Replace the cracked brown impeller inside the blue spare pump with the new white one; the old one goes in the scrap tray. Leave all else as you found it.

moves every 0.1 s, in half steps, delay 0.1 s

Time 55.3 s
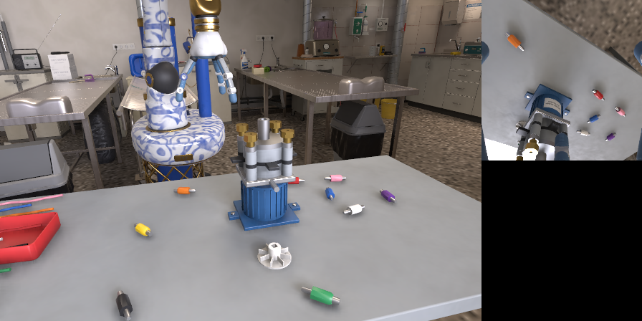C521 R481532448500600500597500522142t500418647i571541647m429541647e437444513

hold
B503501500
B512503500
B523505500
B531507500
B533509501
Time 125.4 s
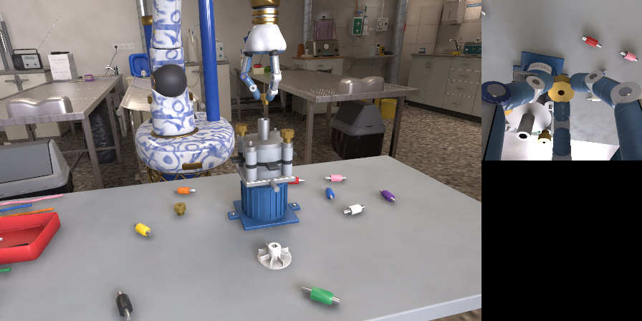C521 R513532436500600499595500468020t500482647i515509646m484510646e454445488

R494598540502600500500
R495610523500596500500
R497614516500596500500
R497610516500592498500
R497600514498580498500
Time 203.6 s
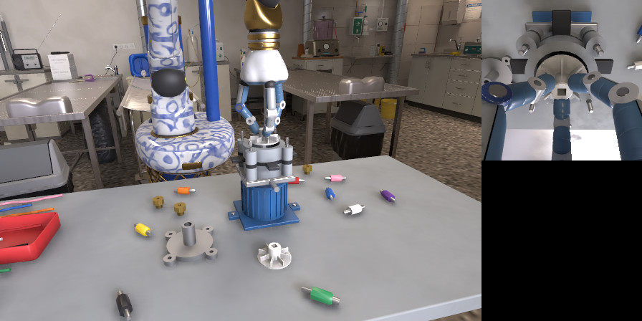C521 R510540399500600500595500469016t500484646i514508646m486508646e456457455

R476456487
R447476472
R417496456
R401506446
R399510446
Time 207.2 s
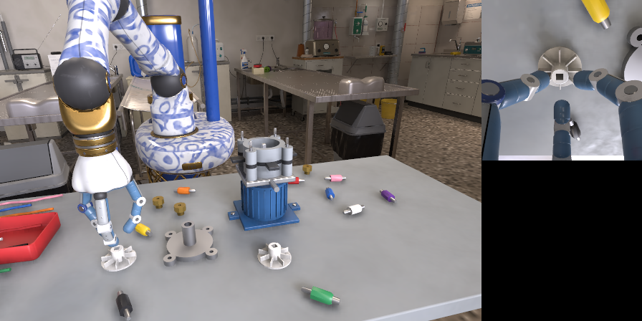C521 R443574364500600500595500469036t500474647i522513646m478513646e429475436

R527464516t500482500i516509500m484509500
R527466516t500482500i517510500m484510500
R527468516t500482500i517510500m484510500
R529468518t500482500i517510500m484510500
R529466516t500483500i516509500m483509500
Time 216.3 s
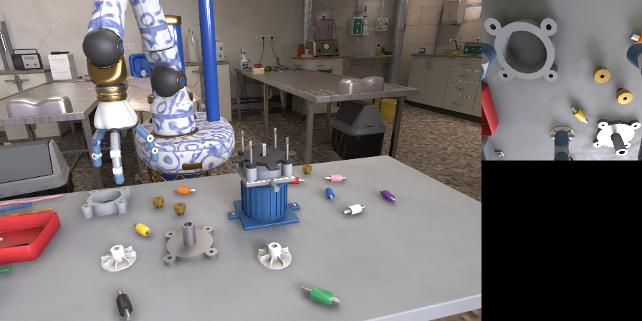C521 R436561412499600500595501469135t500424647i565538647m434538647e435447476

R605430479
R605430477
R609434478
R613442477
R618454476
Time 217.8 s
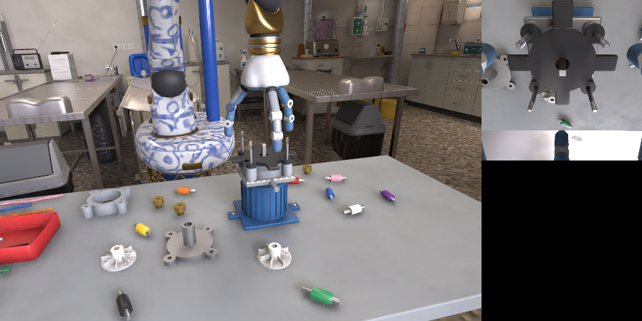C521 R511547397500600501595500469135t500424647i565538647m434538647e457459453

R500548500
R500538500t500505500i497498500m503498500
R500524500t500510500i492496500m508495500
R500512500t500511500i491495500m510494500
R500504500t500508499i491495499m510495499
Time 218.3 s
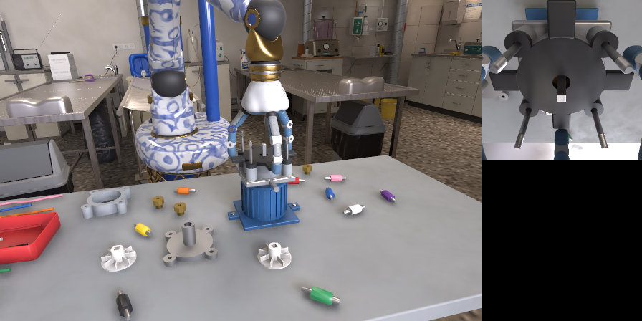C521 R511555397500600500595500469122t500432647i560535647m440534647e458461450

Rt500505500i491495500m499501500
Rt500504499i491494499
Rt500505500i490494500
Rt500507500i496498500
Rt500507500i495497500
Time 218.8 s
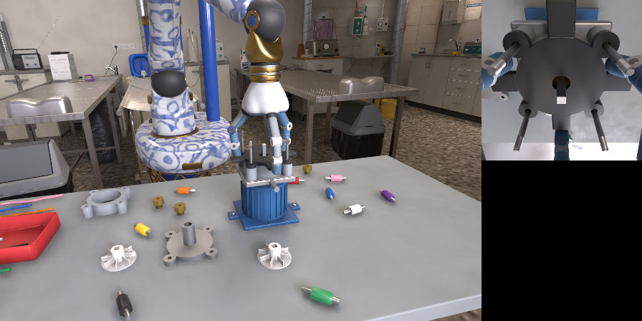C521 R511556397500600500595500469104t500442647i546527647m440535647e458461450

Rt500503500i496498500
Rt500499500
Rt500499500i501500500
hold
Rt500502500i501501500
hold
Rt500502500
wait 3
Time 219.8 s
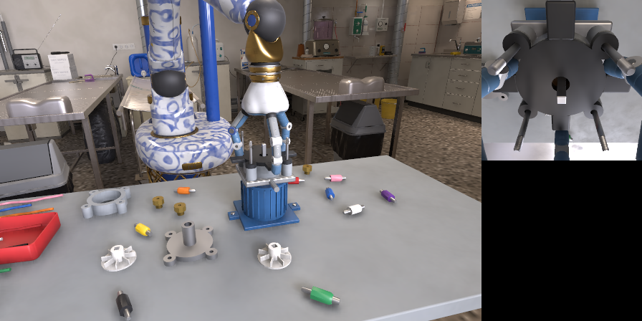C521 R511556397500600500595500469101t500445647i545526647m441534647e458461450

Rt500497500
Rt500505500i488493499m512493502
Rt500515499i477487496m524486501
Rt500523497i470483492m533481499
hold
R498484500
R498462500
R498446500
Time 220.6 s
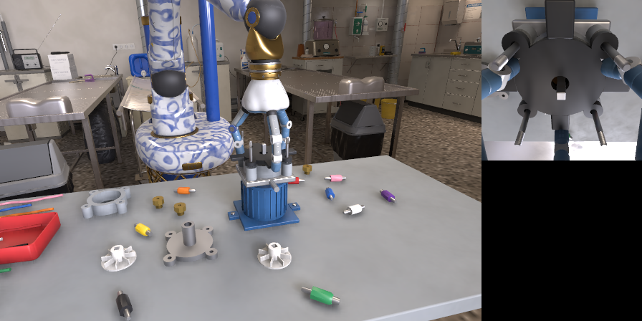C521 R511552397500600500595500469096t500447647i543524646m443533647e458460452

R498444502
R496444501e489488514
R489444504e485488515
R460458508
R423482515
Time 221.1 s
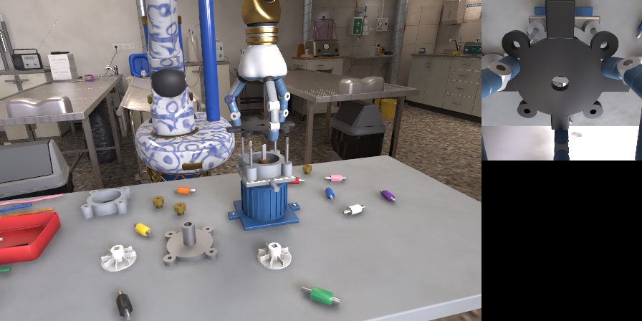C521 R509538397501600500595499469096t500448647i543524646m442533647e455458455

R396498519
R385504523
R381510524
R378514525
R378518525
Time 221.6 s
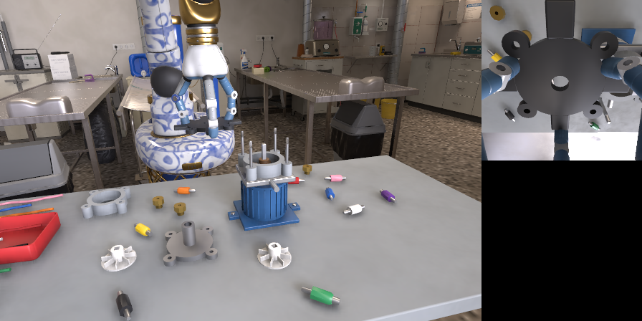C521 R479539403501600500595499469096t500447647i543524646m442533647e445449470

R382524524
R383530522
R381534524
R383534522
R385536523
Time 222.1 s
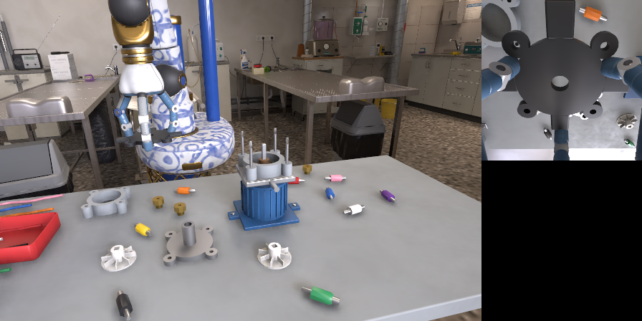C521 R443548410501600500595499469096t500447647i543524646m442533647e439446481

R389536522
R393534521
R415526517m531484499
R440518512
R466510507
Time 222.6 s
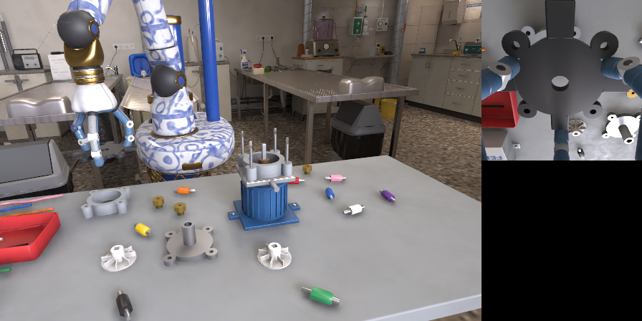C521 R418557416501600500595499469096t500448647i543524646m443533647e433447480

R487504503
R498500500
hold
hold
hold
R501524494
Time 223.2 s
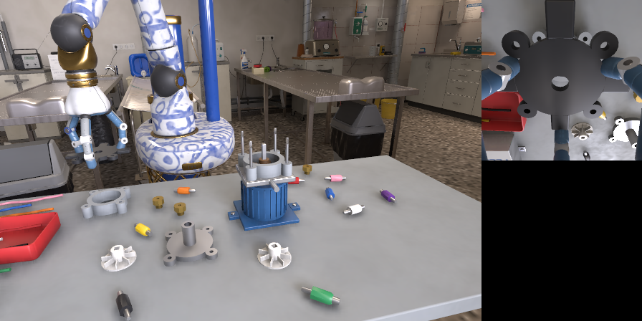C521 R416557416500600500595500469096t500448647i543524646m443533647e433447480

R505552487
R506570479
R506576479
R505564485
R504550491
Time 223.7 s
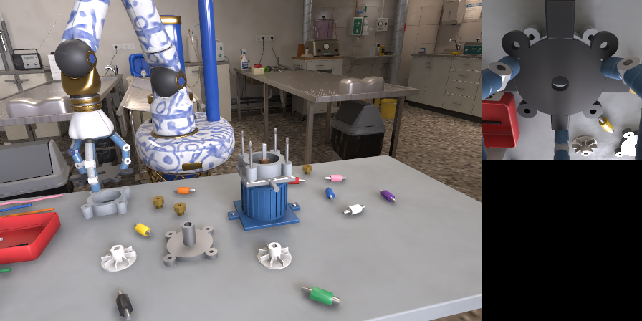C521 R417573412500600501595500469096t500448647i543524646m443533647e426453466

R503538496
R500530500t500515499i478488496m524488501
R500520500t500505500i492496500m508496501
R500508500t500499500i501500500m499500500
R500502502t500499500i501501500m499501500
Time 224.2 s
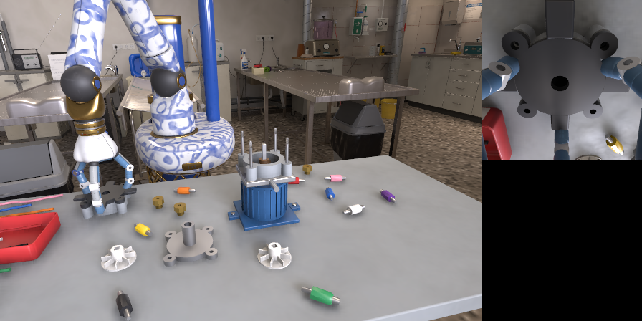C521 R417582411500600500595500469098t500447647i544525647m442533647e424456461

Rt500499500i501501500m499501500
Rt500498500i501501500m499501501
R500500500t500493500i506504500m496503501
Rt500486500i517510500m490506500
Rt500486500i514508500m493504499
Rt500495500i507504500
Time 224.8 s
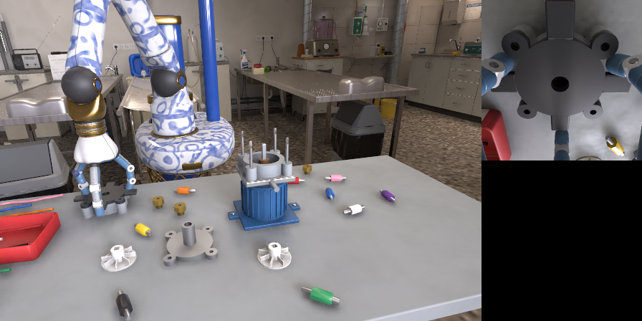C521 R417582411500600500595500469122t500435647i556532647m433539648e424456461

Rt500499499i501501499m499500499
R500496500t500496500i504503500m497501500
R500490500
R502474500t500496500m499501500
R504454499t500501500i500500499
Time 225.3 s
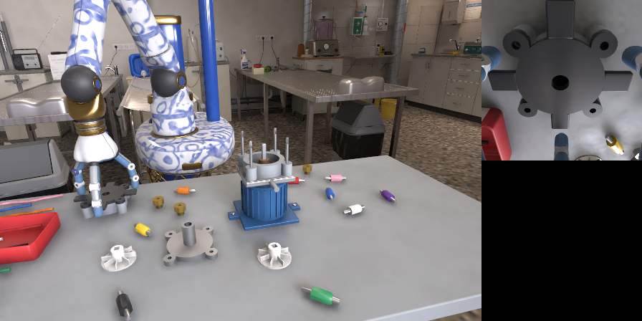C521 R417580411500600500595500469136t500427647i563536647m429541647e425454463

R515444497t500507500i494497500m506497500
R528450496t500511500i490494500m510495500
R540458496i489494500m510494500
R546464495i490494500m509495500
R548466494t500503500i490494500m509495500
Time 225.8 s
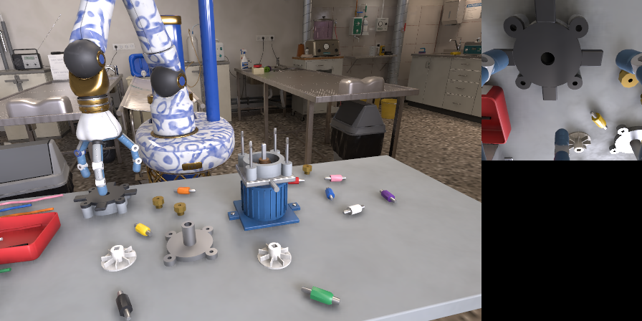C521 R424567410500600500595500469113t500438647i553531647m440535647e431450471

R549468492t500503500i490494500m509495500
R550470494t500505500i490494500m509495500
R550470494t500507500i490494500m509495500
R548468494t500508500i490494500m509495500
R548466494t500508500i490494500m509494500
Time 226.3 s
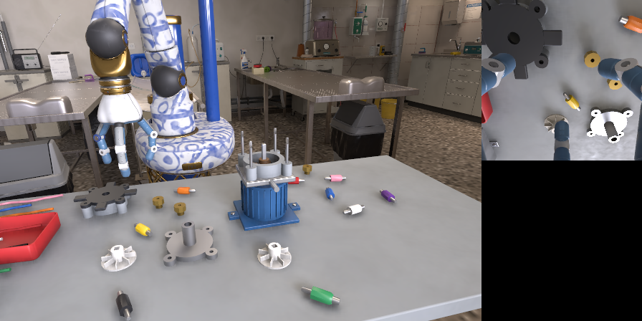C521 R438559408500600500595500469087t500445647i538522647m453527647e437448475

R548468494t500508500i490494500m510494500
R549468492t500508500i489494500m510494500
R551468492t500511500i489494500m511494500
R550468494t500512500i489494500m511494500
R550468494t500512500i495497500m511494500
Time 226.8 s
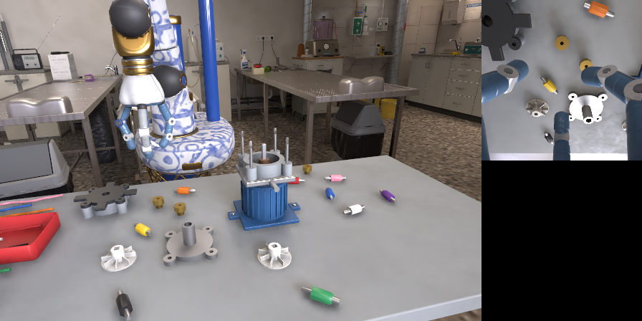C521 R452550406500600500595500469054t500459647i523514647m467519647e440447477

R551468492t500513500i495497500m511493500
R551472492t500513500i497498500m512493500
R550476494t500513500m506497500
R555478493t500506499m505497499
R557480493i498499499m503498499
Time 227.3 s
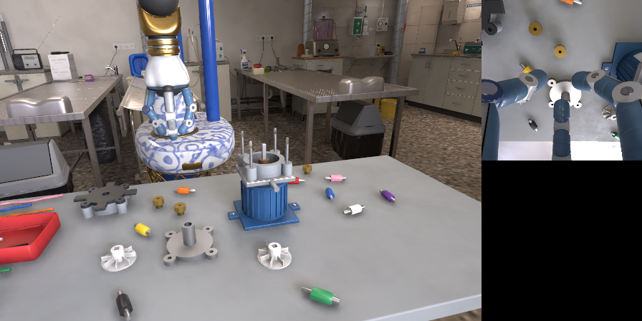C521 R464542405500600500595500469027t500477647i517510647m481511647e443447476

R555484493t500504498i493496497m509495497
R557488492t500502500i499500500m501499500
R559492492i501501501e505508475
R559496492
R557498492
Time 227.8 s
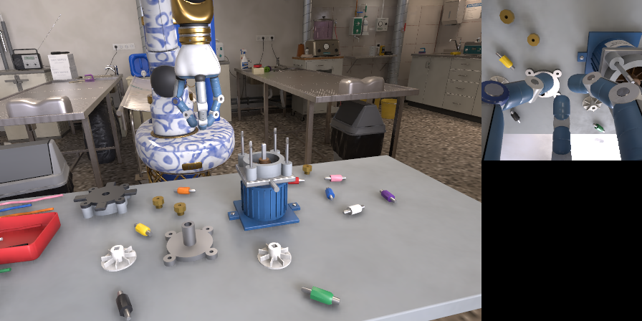C521 R482538403500600500595500469019t500482646i515509646m485508646e446449470

R561500492i501500500
R560500494
R559500494
R559500492
R559500492
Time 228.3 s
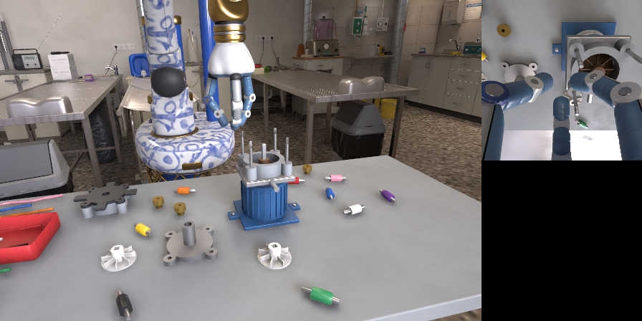C521 R498538401500600501595500469021t500481646i516509647m484509647e451453462

R555500493
R546500493
R531500496498500500500
hold
R502498500
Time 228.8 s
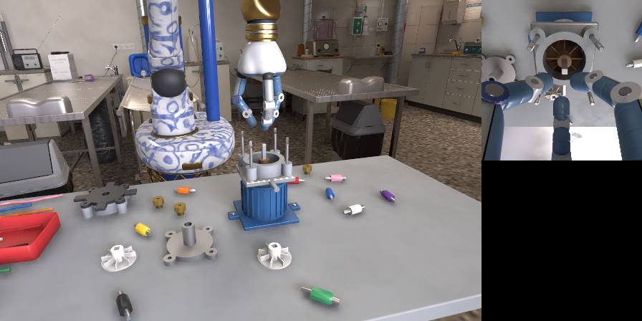C521 R510538399500600500595500469021t500481646i516509647m484509647e456456457

hold
hold
R500514500
R500538500
R500554500
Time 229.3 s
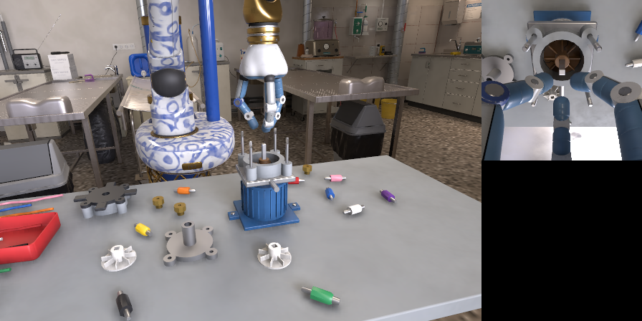C521 R510542399500600500595500469021t500481646i516509647m484509647e457457456

R500560500
R500552500
R500538500
R500528502
R500522500i499500500m501500500
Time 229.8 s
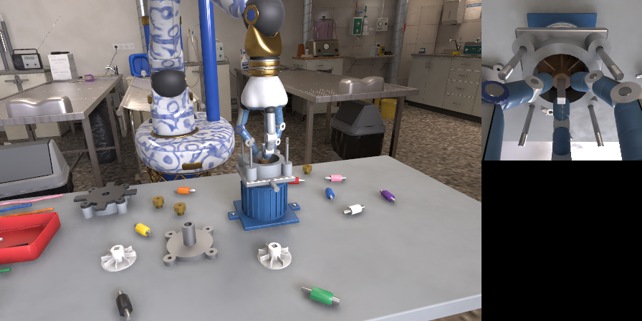C521 R510555399500600500595500469021t500481646i516509647m484509647e458460452

R500520500t500504500i495497500m505498500
R500514500
R500508500t500499500i499499500m501499500
Rt500504498i494497496m506496496
Rt500508496i489494493m511493493
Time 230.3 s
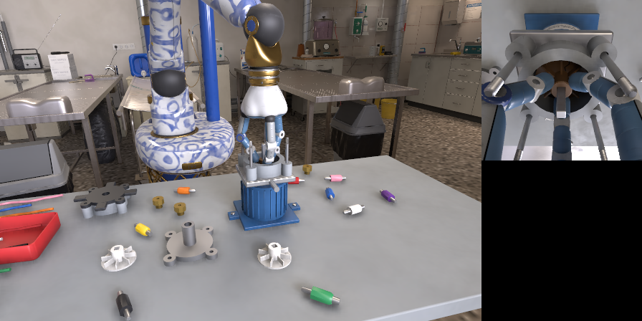C521 R510558399500600500595500469018t500482647i515508647m486508647e458461451

Rt500511495i486492492m514492492
hold
R500484500i487493493
R500460500
R498442502
R498436500
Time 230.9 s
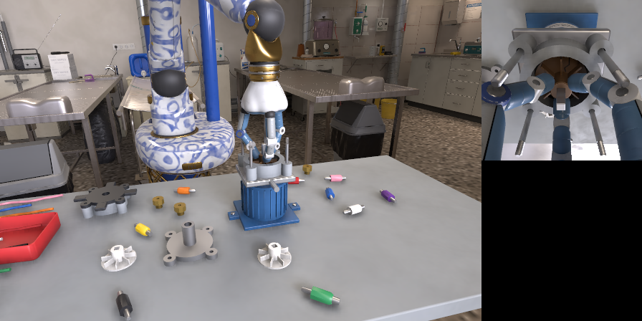C521 R510554399500600500595500469016t500483646i514508646m486508646e458460453

R498436500
R494436499
R470450498
R438466493
R406484490
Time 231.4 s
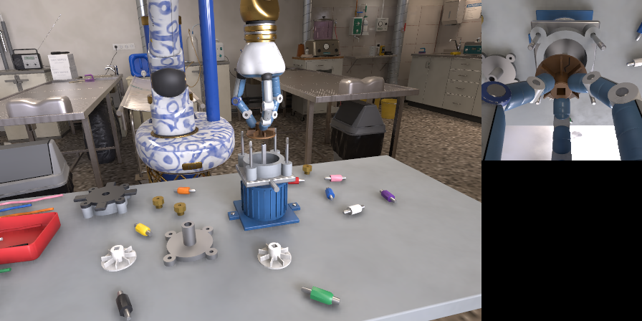C521 R508538399500600499595500469016t500483646i514508646m486508646e455455459

R388494489
R384500488
R382504487502500500500
R382510487
R380516487
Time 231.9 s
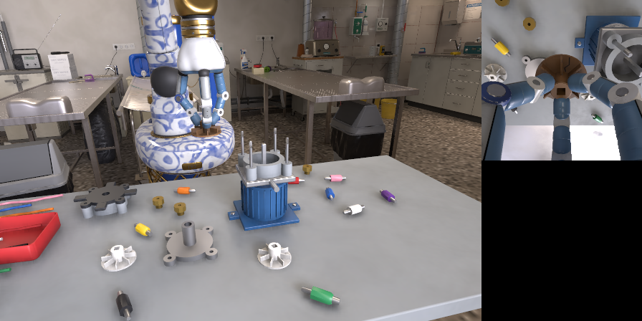C521 R475536395501600500595499469016t500483646i514508646m486508646e443450468

R382522487
R384530486e464504497
R384534488e461506490
R386534488
R386534488
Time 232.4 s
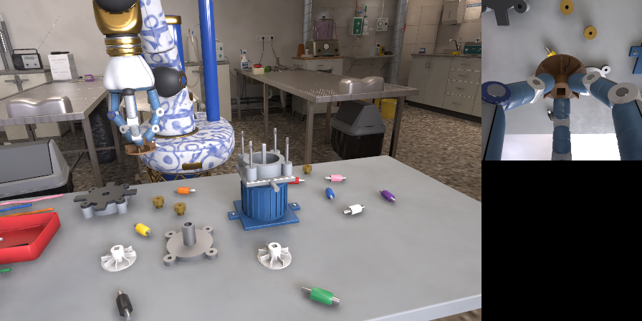C521 R446543392501600500595499469016t500483646i514508646m486508646e435450467

R386536488
R388534487m512492493
R386534488
R386536488
R388536489
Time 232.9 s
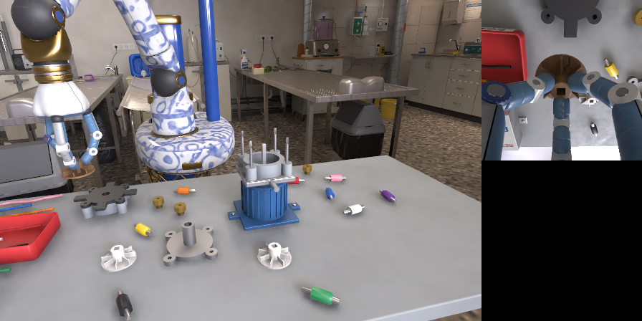C521 R411554389501600500595499469016t500483646i514508646m486508646e421457460

R390534487
R398530489
R418524491
R442518494
R466510497
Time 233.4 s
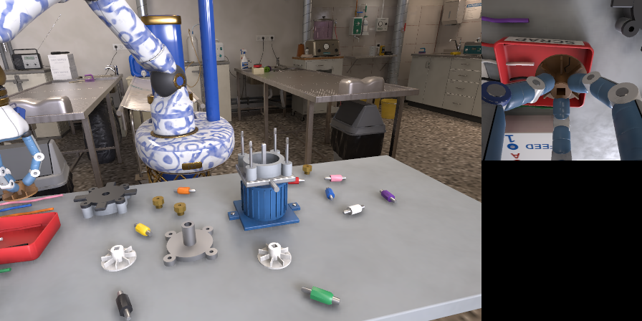C521 R384562386501600500595499469016t500483646i514508646m486508646e409465454

hold
R500500500
hold
hold
R510512490
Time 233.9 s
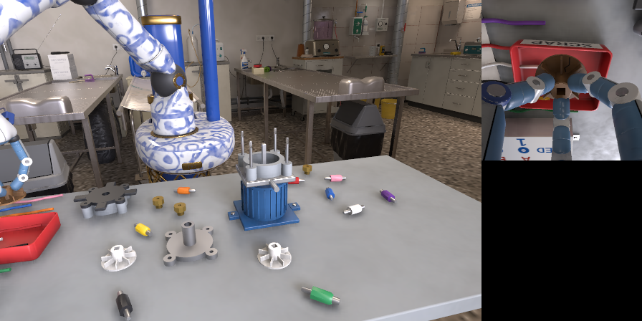C521 R381563386500600500595500469016t500483646i514508646m486508646e409466454

R525530477
R530544472
R525548477
R515548485
R508548493
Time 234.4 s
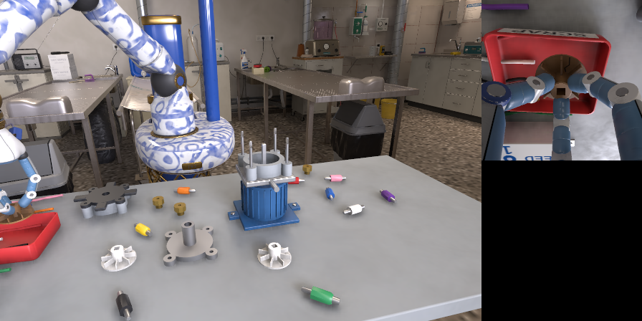C521 R387572380500600500595500469016t500483646i514508646m486508646e409470448

R502544498
R500540500i488493493
R502530500t500505498i494497497m506496497
R500514500t500499500i500500501m500500501
R500504500i501501500m499501500
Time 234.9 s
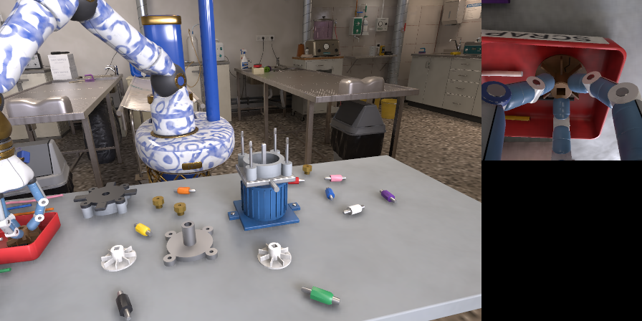C521 R388583379500600500595500469017t500483646i514508646m486508646e408475444

Rt500498500i501501500m499501500
Rt500498500i502501499m498501499
Rt500497500i502501500m497501500
Rt500498500i502501500m497501500
R500496500m497501500
R500490500m498501500
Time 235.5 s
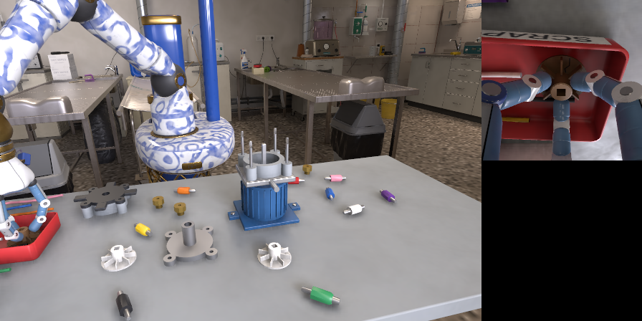C521 R388584379500600500595500469023t500479646i516509646m483509646e408475444

R500474500i502501500m498501500
R500454502m499501500
R513440499500496500500t500499500
R530434492500488500500
R561446482500478500500
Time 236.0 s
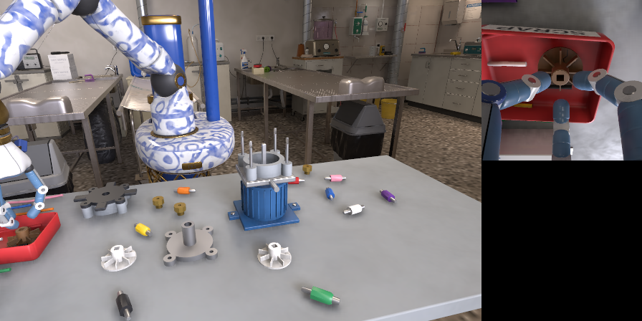C521 R390573379500600500596500471027t500478646i519511646m481511646e411470448

R594470473500468498500
R609488468502462500500
R615492467502460500500
R617490469500460500500
R615490467498460498500
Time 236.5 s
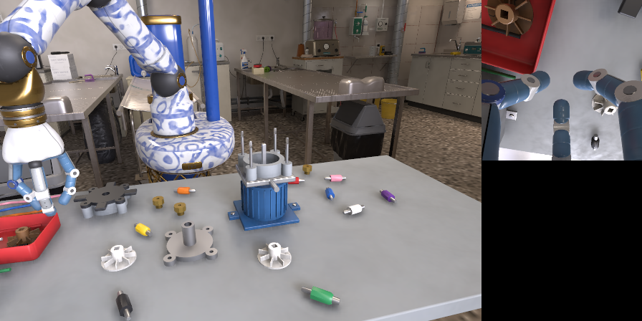C521 R414566372500600500600500500028t500478646i519511646m481511646e419468445

R615490467500460498500
R615492469500460500500
R616494471500462500500
R616494471500462500500
R618498476498462498500
